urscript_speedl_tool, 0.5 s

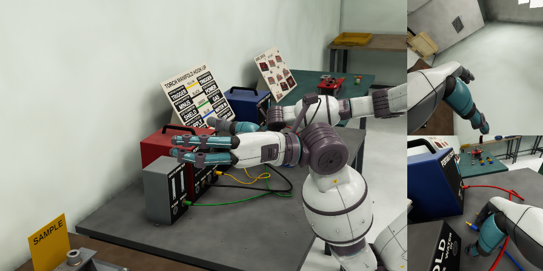R 232 854 2078, -53 79 32, 69 18 70, 46, tips 22 12 154, 22 102 154, 9 54 92. L -25 334 879, -89 -10 45, 45 2 89, 119, tips 21 14 152, 30 -130 154, 6 -130 154. Base. Camera 881, -2 36 93, 100 4 0

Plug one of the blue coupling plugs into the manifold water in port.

speedl(in_tool([0.002, 0.020, -0.012, 0.00, 0.00, 0.00]), a=5) # right
rq_move(153) # right
set_thumb([0.000, 0.000, 0.000]) # right
set_index([-0.001, 0.004, 0.000]) # right
set_middle([0.000, 0.000, 0.000]) # right
speedl(in_tool([0.000, 0.000, 0.000, 0.00, 0.00, 0.00]), a=5) # left
rq_move(0) # left
set_thumb([0.000, 0.000, 0.000]) # left
set_index([0.000, 0.000, 0.000]) # left
set_middle([0.000, 0.000, 0.000]) # left
set_base([0.000, 0.000, 0.000])
